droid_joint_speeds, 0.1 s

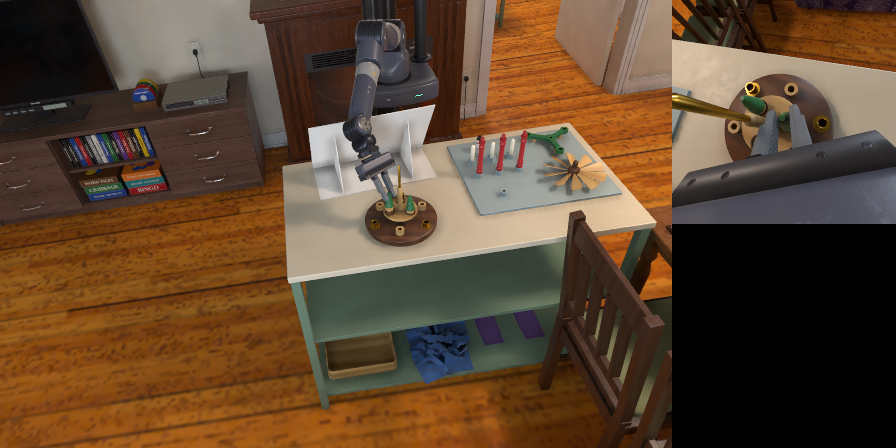R joints 20 73 40 -141 -47 -70, 783 -155 129, 55 29 -78, 47 -88 1, 17. Torso joints 567. Base. Camera 1978 -354 1112, -75 2 -67, 12 99 -11

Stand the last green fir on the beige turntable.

[0.01, 0.06, 0.00, 0.03, 0.04, -0.05, 1.00, 0.000, 0.000, 0.000, 0.00]
